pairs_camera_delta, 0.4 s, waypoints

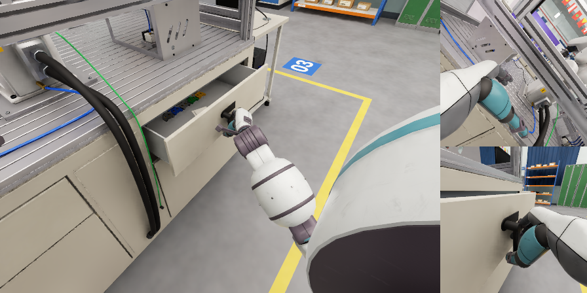R 36 -79 896, -39 19 90, 41 -84 35, 37, tips 21 29 153, 30 87 155, 6 86 154. L -388 3 302, -4 -56 83, 99 -10 -2, 119, tips 21 13 152, 30 -130 154, 6 -130 154. Camera 1193, 0 -70 -71

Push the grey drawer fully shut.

R: position x=-67 y=-36 z=+34 rotation rx=+2.1 ry=+4.5 rz=+7.8 grip=+2 thumb thumb_x=+0 thumb_y=+0 thumb_z=+0 index index_x=+1 index_y=+4 index_z=+1 middle middle_x=+0 middle_y=+0 middle_z=+0 | L: position x=+0 y=+0 z=+0 rotation rx=+0.0 ry=+0.1 rz=+0.0
